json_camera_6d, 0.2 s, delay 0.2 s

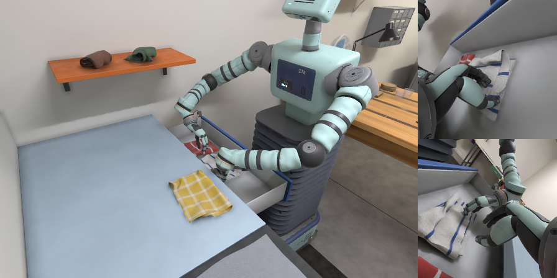R -32 40 1124, 8 92 38, 56 27 -78, 30, tips 12 18 104, 18 61 105, 4 60 105. L 64 163 1105, -4 83 56, 8 56 -82, 34, tips 12 -17 104, 18 -64 105, 4 -63 105. Base. Camera 1414, 3 -84 -53
{"right": {"position": [-0.032, 0.040, 1.124], "rotation": [0.824, -0.277, 0.495, 0.561, 0.272, -0.782], "gripper": 0.030, "thumb": [0.012, 0.018, 0.104], "index": [0.018, 0.061, 0.105], "middle": [0.004, 0.060, 0.105]}, "left": {"position": [0.064, 0.163, 1.105], "rotation": [0.996, -0.009, 0.086, 0.076, 0.561, -0.825], "gripper": 0.034, "thumb": [0.012, -0.017, 0.104], "index": [0.018, -0.064, 0.105], "middle": [0.004, -0.063, 0.105]}, "base": [0.000, 0.000, 0.000]}

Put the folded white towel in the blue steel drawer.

{"right": {"position": [-0.032, 0.040, 1.124], "rotation": [0.824, -0.277, 0.494, 0.561, 0.273, -0.782], "gripper": 0.030, "thumb": [0.012, 0.018, 0.104], "index": [0.017, 0.061, 0.105], "middle": [0.004, 0.060, 0.105]}, "left": {"position": [0.064, 0.163, 1.108], "rotation": [0.996, -0.009, 0.086, 0.076, 0.560, -0.825], "gripper": 0.052, "thumb": [0.013, -0.003, 0.104], "index": [0.018, -0.068, 0.105], "middle": [0.003, -0.068, 0.105]}, "base": [0.000, 0.000, 0.000]}
